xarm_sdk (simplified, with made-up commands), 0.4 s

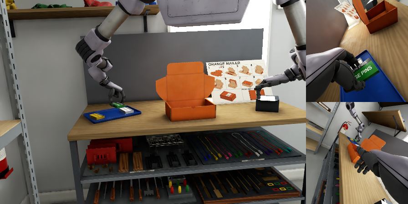R 417 -242 927, 2 31 -95, 7 95 31, 0, tips 56 104 74, 23 78 125, 5 73 129, -13 74 121, -40 102 103. L 392 556 876, 0 1 -100, -79 62 1, 45, tips 15 -16 124, 23 -76 125, 5 -76 125, -12 -43 55, -28 -40 51. Base. Camera -876 -109 1214, 92 32 -23, 32 -95 -4
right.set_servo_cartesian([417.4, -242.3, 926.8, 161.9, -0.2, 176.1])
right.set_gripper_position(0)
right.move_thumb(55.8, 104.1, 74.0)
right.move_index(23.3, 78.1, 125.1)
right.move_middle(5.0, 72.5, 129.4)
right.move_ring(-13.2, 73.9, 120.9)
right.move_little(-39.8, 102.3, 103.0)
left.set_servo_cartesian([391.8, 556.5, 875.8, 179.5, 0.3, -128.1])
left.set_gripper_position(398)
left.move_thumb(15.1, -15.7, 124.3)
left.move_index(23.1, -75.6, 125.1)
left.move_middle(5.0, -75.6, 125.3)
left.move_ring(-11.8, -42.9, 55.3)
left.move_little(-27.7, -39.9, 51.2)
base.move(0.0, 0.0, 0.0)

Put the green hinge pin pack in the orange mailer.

right.set_servo_cartesian([417.4, -242.1, 926.9, 161.9, -0.2, 176.1])
right.move_thumb(55.0, 104.7, 74.0)
right.move_index(23.4, 77.9, 125.1)
right.move_middle(5.0, 72.6, 129.2)
right.move_ring(-13.3, 74.0, 121.2)
right.move_little(-39.7, 102.8, 102.2)
left.set_servo_cartesian([373.2, 462.0, 889.6, 179.7, 0.1, -133.1])
left.set_gripper_position(265)
left.move_thumb(16.1, -29.3, 122.4)
left.move_index(22.2, -69.7, 123.8)
left.move_middle(5.0, -69.1, 123.2)
left.move_ring(-11.7, -42.9, 55.2)
left.move_little(-27.5, -40.0, 51.2)
